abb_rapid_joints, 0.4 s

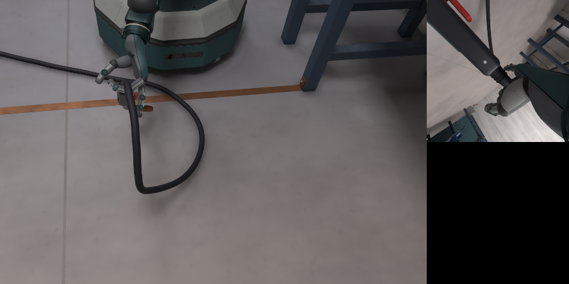R joints 20 33 121 -41 -104, 626 -250 364, 54 -82 -19, 72 56 -42, 55, tips 15 16 124, 25 136 105, 5 37 107. Torso joints 21. Base. Camera 1305 -225 1102, -54 20 -81, 22 97 10
MoveAbsJ [20.5,33.3,120.8,-40.6,-103.9], vmax, fine, tool0;
g_MoveTo 55.1;
Set_thumb [15.1,16.0,124.3];
Set_index [25.1,135.7,105.3];
Set_middle [5.1,36.5,107.4];
Set_torso [21.0];
Set_base [0.0,0.0,0.0];

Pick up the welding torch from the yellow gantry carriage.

MoveAbsJ [20.3,32.8,120.9,-39.9,-103.2], vmax, fine, tool0;
g_MoveTo 54.5;
Set_thumb [15.2,15.9,124.3];
Set_index [25.0,135.9,105.2];
Set_middle [5.2,34.5,106.0];
Set_base [-8.9,0.0,0.0];
